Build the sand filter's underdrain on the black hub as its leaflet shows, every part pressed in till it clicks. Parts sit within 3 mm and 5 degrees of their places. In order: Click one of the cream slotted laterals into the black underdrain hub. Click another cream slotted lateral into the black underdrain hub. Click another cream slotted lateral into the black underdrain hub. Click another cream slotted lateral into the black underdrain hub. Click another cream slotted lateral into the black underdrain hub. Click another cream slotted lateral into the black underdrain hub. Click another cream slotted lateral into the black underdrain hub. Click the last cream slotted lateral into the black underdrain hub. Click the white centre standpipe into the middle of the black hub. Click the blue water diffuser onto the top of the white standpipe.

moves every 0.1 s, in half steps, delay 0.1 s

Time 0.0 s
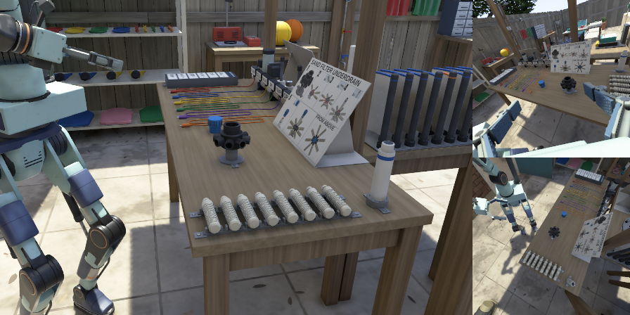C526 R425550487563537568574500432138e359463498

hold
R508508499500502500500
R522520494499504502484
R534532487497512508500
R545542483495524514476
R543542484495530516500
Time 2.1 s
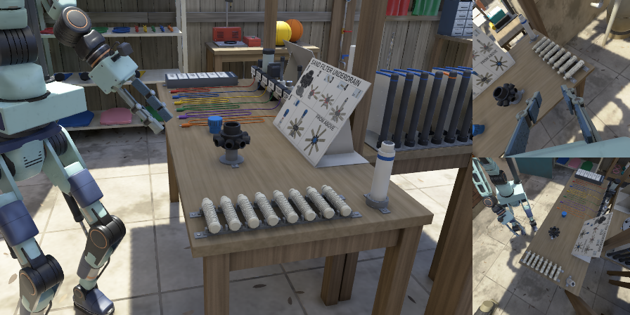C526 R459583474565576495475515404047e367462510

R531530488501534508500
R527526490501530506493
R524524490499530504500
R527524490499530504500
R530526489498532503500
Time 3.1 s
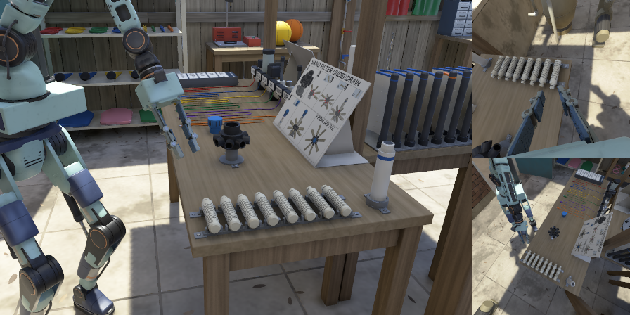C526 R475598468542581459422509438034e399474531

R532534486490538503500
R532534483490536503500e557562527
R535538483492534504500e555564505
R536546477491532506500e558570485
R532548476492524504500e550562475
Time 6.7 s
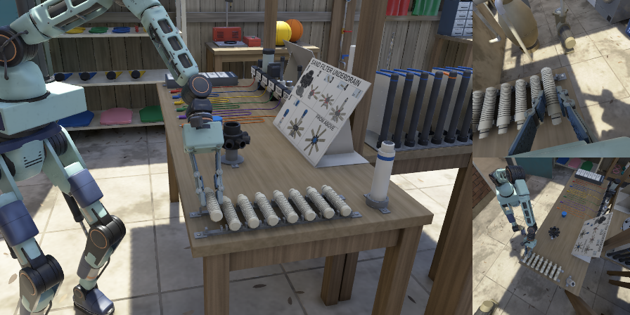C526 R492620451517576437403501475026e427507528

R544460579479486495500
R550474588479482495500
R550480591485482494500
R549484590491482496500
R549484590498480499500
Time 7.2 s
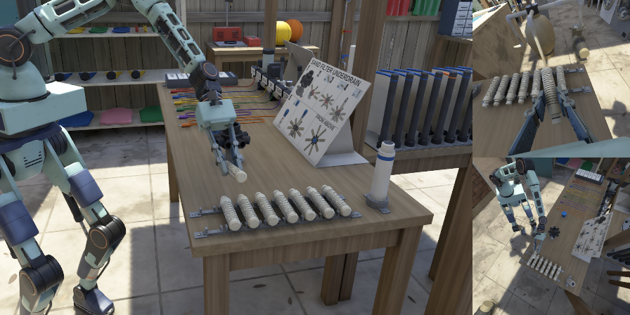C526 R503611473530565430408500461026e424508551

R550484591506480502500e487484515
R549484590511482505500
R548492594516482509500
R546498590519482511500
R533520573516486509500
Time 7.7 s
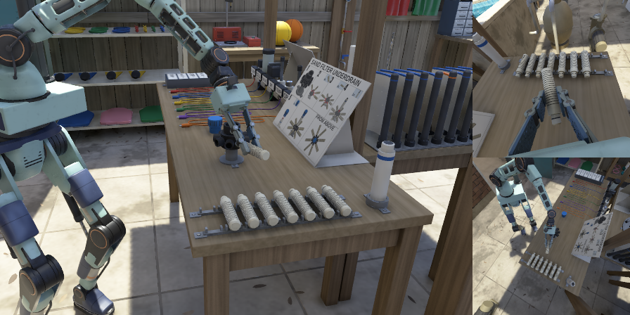C526 R516607499538572442416500445026e422504553

R519538556511490505500
R507542535
R499530512
R499514502
hold
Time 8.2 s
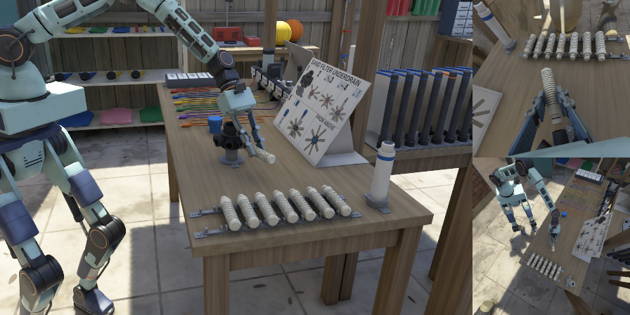C526 R520615509539576448420501440026e424508550

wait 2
R498500503
R494500508
R491498513
R488498516
R487500518502502501500
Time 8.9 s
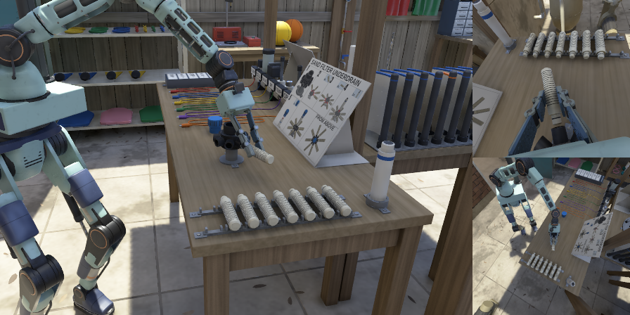C526 R519615511539576449420501440026e424507552

R487500518
R488500516
R491500513
R494500505
hold
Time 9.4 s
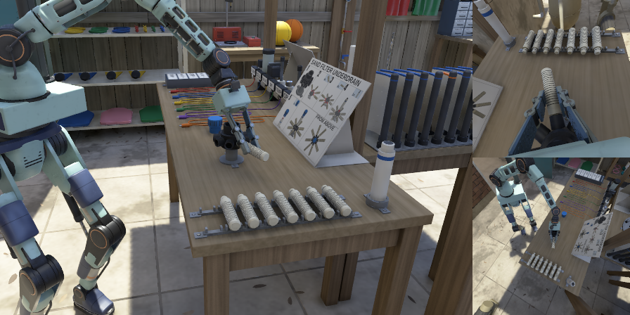C526 R516615514538577449419501441026e422506554

hold
R489500515
R484500523
R478500531
R473500537e485490524
R472500539e486488519
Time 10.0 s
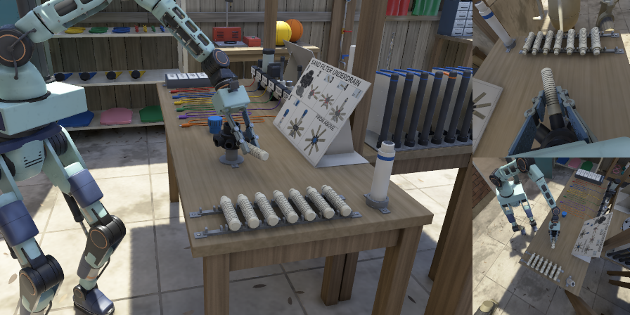C526 R516615514539576447419501442026e421505556

Re490488510
R481500523
R491500509
R497500500
R501498496
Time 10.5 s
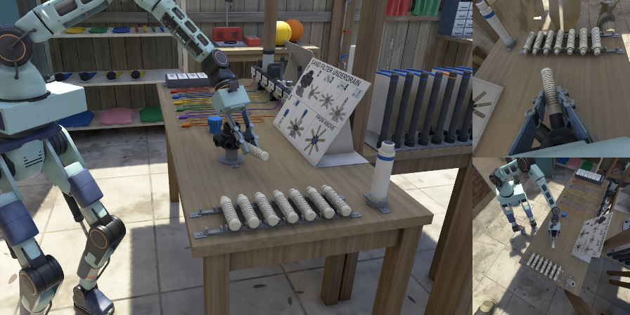C526 R516615515539576448419501441026e421506557

R501498496
hold
hold
R501500496500500500510
R502500494500500500508
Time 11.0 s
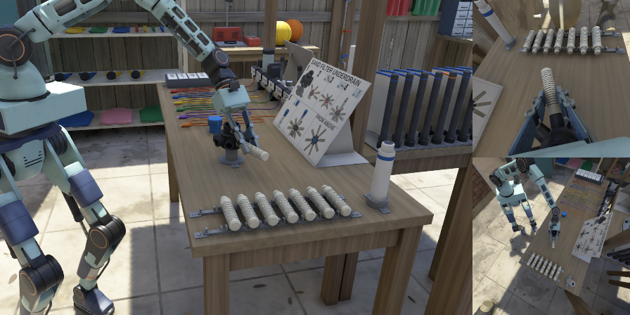C526 R516615515539577449419501441026e422506555

R501500496
hold
R500492503
R502480501
R500464500
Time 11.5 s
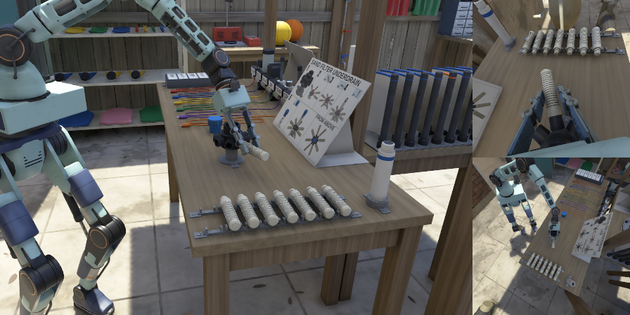C526 R516615514539577449419501441034e422505555

R498448499
R498446499
R500458500
R501476498
R501488498
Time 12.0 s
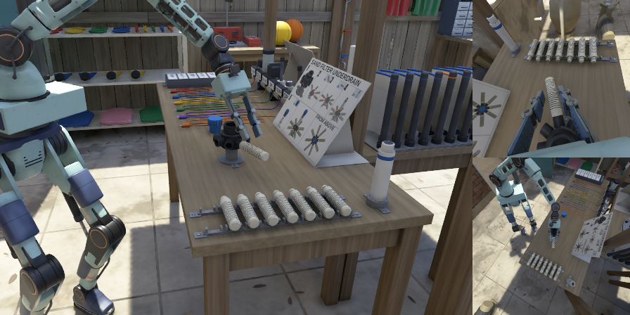C526 R516603514539577449419501441034e418498552

hold
hold
hold
B502498505
B506493513
B511488522
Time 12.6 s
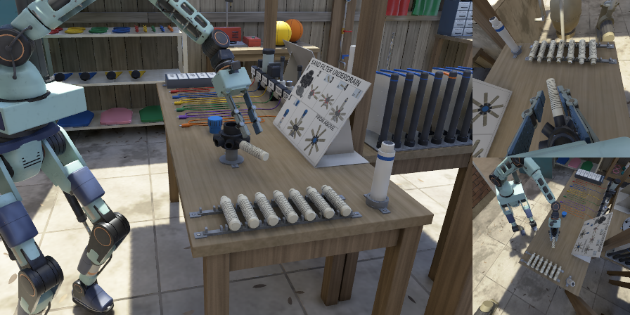C526 R516601515539577449420501440034e418497551

B516484531
B520481539
B524477547
R500500500 B527473553
B530471559
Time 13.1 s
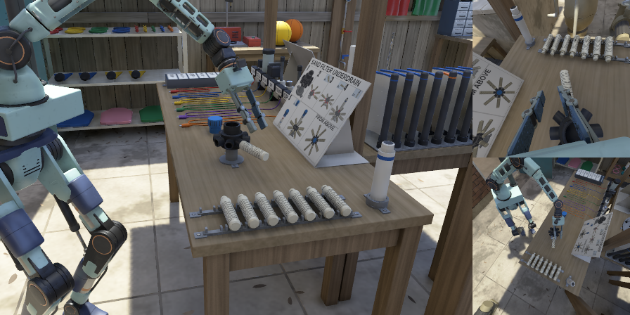C526 R521601526546577455429501429034e418497549

B532469564
B535467568
B536466570
B537465573
B537465573
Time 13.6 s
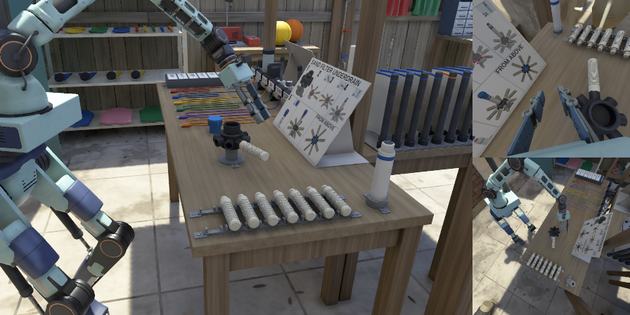C526 R526601547556577468449501414034e420497544

B537465572
B536466569
B534468565
B531471561
B528473556
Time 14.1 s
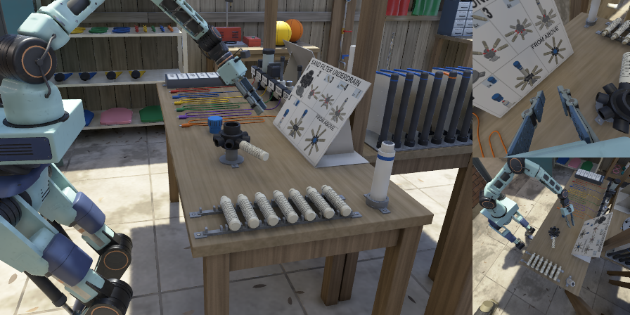C526 R524601570562577483473501404034e424497539

B525476549
B521479542
B517483534
B512487526
B508492516
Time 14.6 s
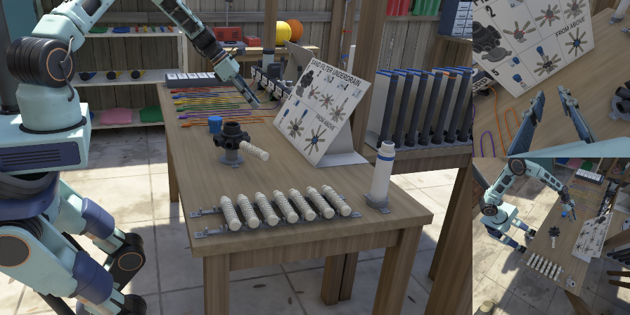C526 R521601584564577494489501401034e427497537

B503497507
hold
hold
hold
hold
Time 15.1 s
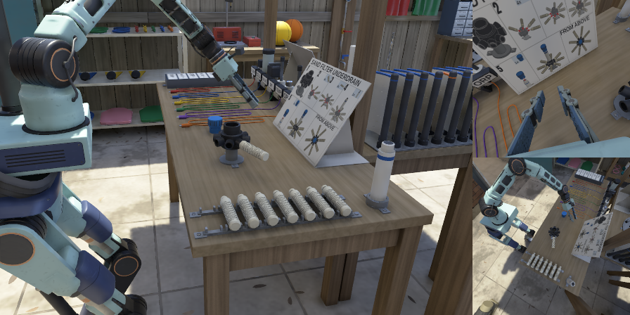C526 R520601586564577495491501400034e427497537

R506502485
R516504465500502500500
R530506435500510497500
R539508415499518494500
R544512406499526492500
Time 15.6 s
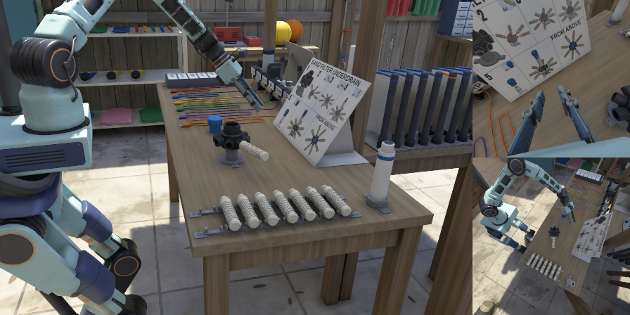C526 R524602576565576492486501401034e428496535

R543512403497534490500
R542510402496536492500e513526512
R542510404496536492500
R542510404496538492500
R543512400496538495500e551524488
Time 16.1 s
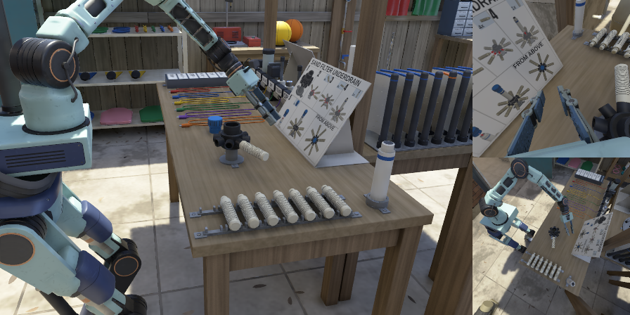C526 R536606549564570470457501410034e431501537

R543512400497538498500e560522479
R542510402498536499500e561524477
R540512403500536500500e567522465
R542512404502536501500e570524457
R543512403503536502500e575524448
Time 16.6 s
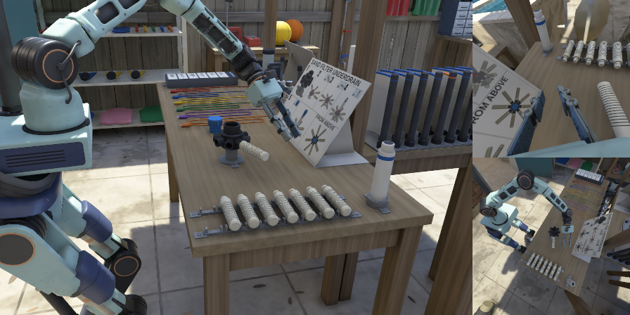C526 R548609522550569448428500431034e447507531

R540512403505536504500e577526437
R542512402505536504500e575530431
R542512404508536503500e573536427
R541512406508536503500e568542423
R539516405509532504500e563548420
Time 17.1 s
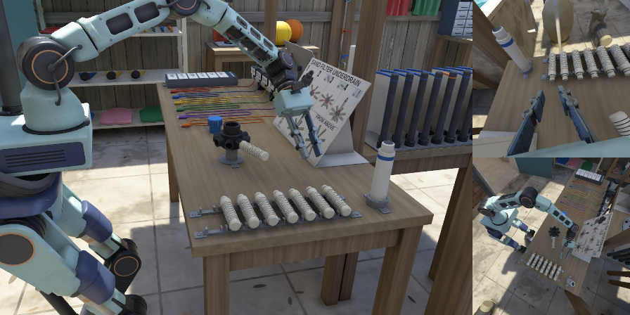C526 R560612496528573438408501460034e468515514

R536522413508524503500e546546432
R530524421504516501500e534540446
R520524448503508500500e519528470
R511520471e509516487
R504512491
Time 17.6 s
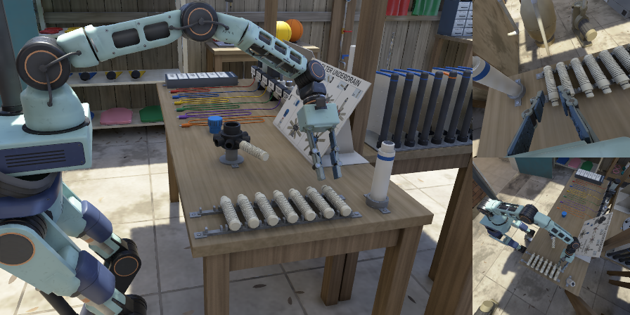C526 R568618477515577438403500476034e480527498

hold
hold
hold
hold
R500510490
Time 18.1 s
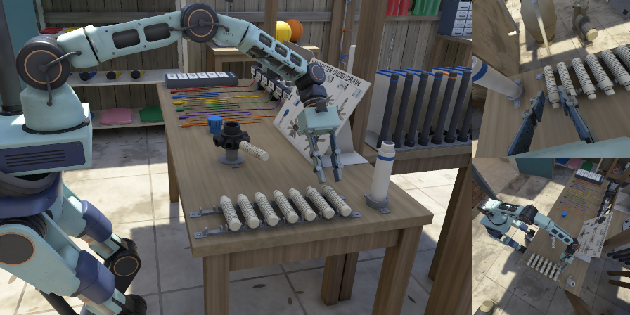C526 R568619476516577438403500476034e481528498

R502524480498500499500
R506538467
R509544464
R507534470
R504522481
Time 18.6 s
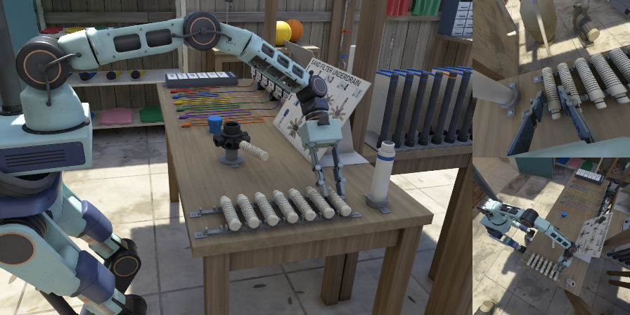C526 R569627469516576437403500476034e482532495

R502510494
hold
hold
R500500500500500500466
hold
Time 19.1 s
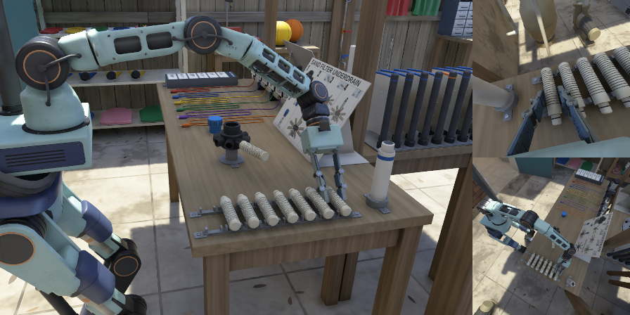C526 R569629468516576437403501476034e483534494

hold
hold
hold
hold
hold
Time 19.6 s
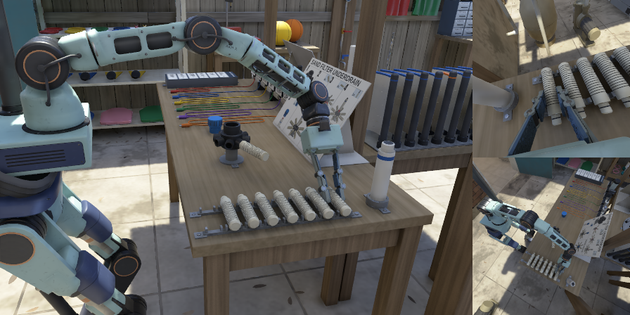C526 R570629468516576437403500476026e483534494

hold
R500480500
R499460504
R487440525500492500500
R473434547497484500500
R465444561496474499500
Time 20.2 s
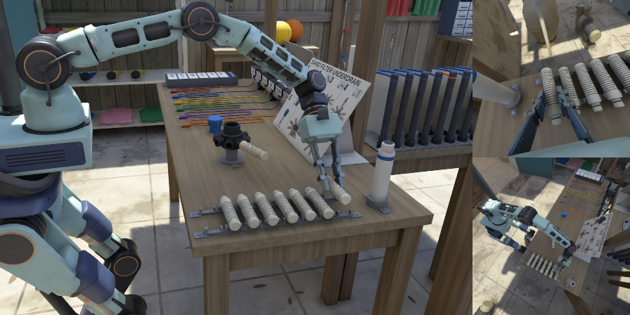C526 R568620471519576438404501472026e481527495

R464468563494466498500
R465484561494464498500
R464486563496464499500
R464488563497462500500
R464488563498462499500
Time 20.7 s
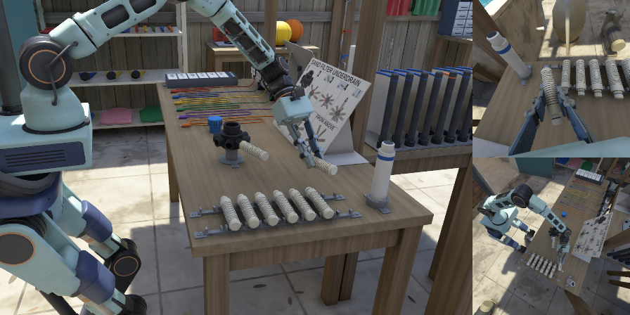C526 R558612488540573444418500442026e468506505

R465490566500462500500e448456531
R465490566500464500500e448460527
R464488563500464503500e453462518
R463488565500462503500e453462513
R463488565502462504500e457464508
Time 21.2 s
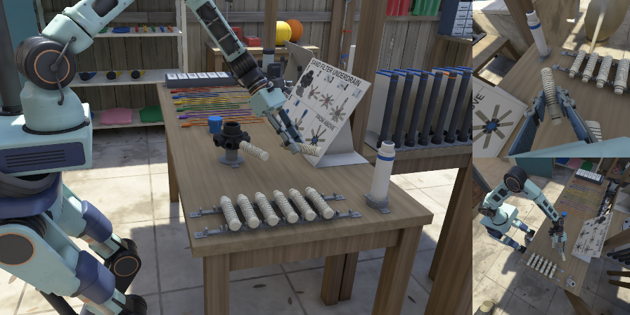C526 R548609506557573462444500417026e455494512

R463492565502462504500e461468506
R463494565502462504500e463472503
R463500562502464504500
R461520558501470506500
R461538551501476506500
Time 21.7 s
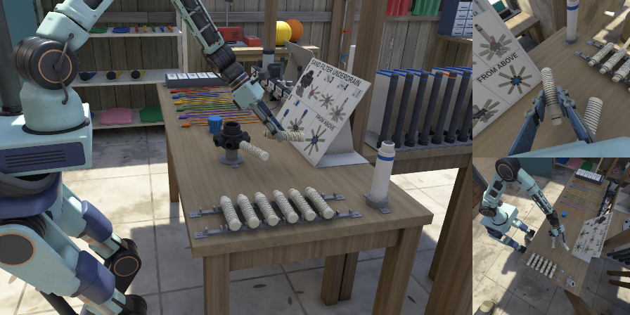C526 R537608523564575485477501403026e444486515

R473540530500486503500
R486532509
R494518501
R500506500
hold
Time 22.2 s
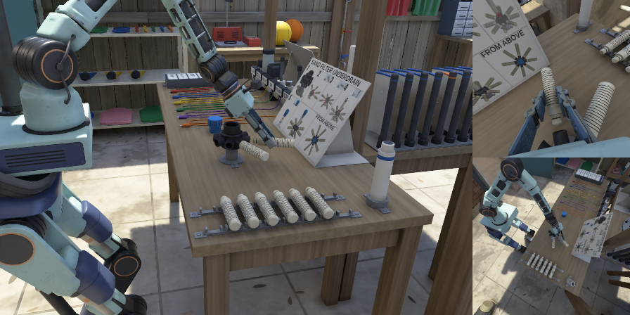C526 R532616529564577491485500401026e442489520

R501500498
R498500499
R493498500
R489498502
R484498501
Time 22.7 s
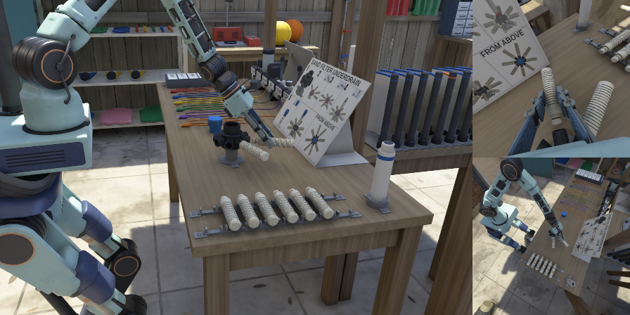C526 R531616529564577491485500401026e442489520

R482500502
R478500504
R476500505
R479500505
R486500502
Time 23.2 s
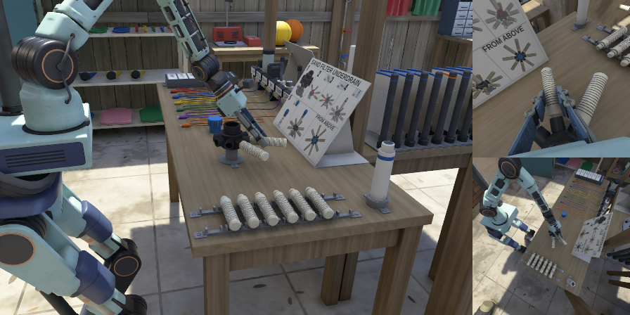C526 R526616530564576491485500401026e440487520

R492500501
hold
hold
R483502503
R473500503500500500500
R464502506
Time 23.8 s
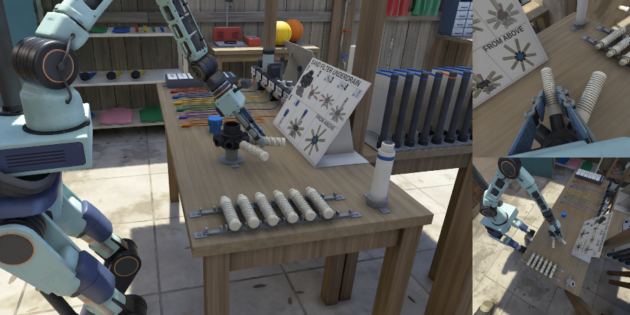C526 R525615529564576490484500401026e439487520

R455502507
R454502509
hold
R473500503
R490500500
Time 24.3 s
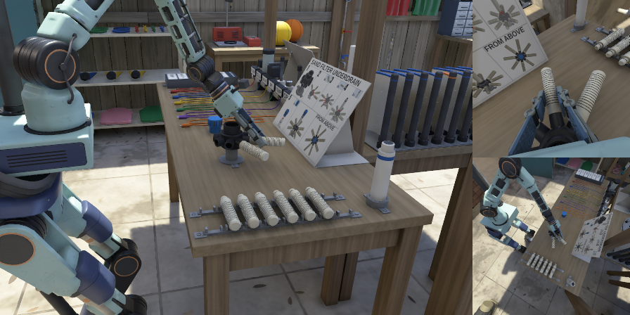C526 R524616530566575490485500401027e438487521

R500500500
R508500499
hold
R508500499
hold
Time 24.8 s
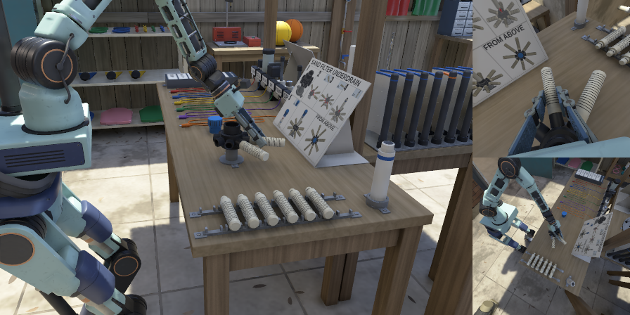C526 R524616530564576491485500401026e439487520

hold
R508500499500502500510
R508500499500502500507
hold
hold
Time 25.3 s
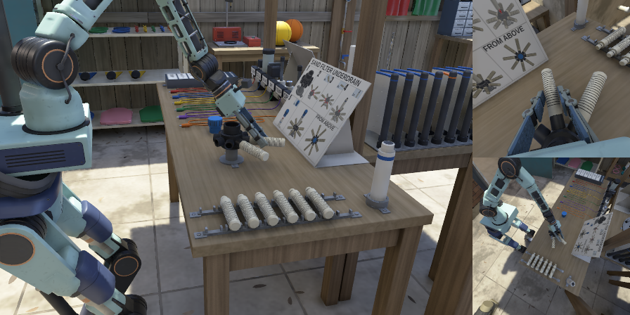C526 R526616530564576490485500401034e439487520

R501490498
R500472500
R508456486501504498500
R521444464501510496500
R531456446499520494500
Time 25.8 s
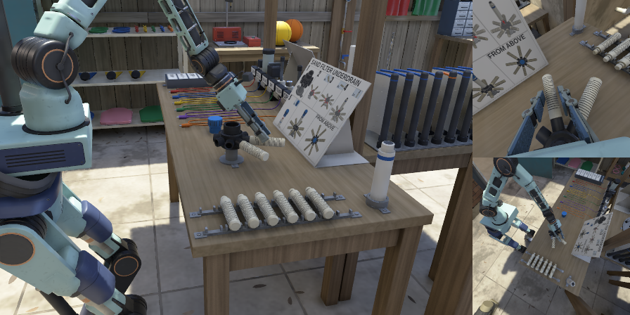C526 R527609527564576489482501402034e438484517

R533482445496530492500
R533500445494534491500
R531508446497536490500
R533510445497538490500
R531512446495538494500
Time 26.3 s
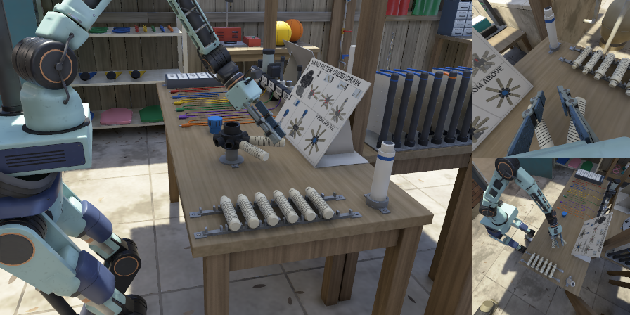C526 R536606512563570468454501411034e442485516

R530512448498536496500
R530512445500538497500
R531512443500538500500
R530514445502536501500
R530512445503536502500
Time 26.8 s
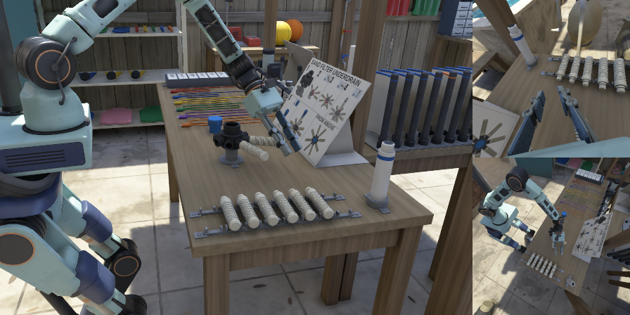C526 R545609497549569446426500433034e454495515

R529512447505538504500
R529514447506536505500
R528516448508534503500
R529518447509534501500
R527522446510532503500
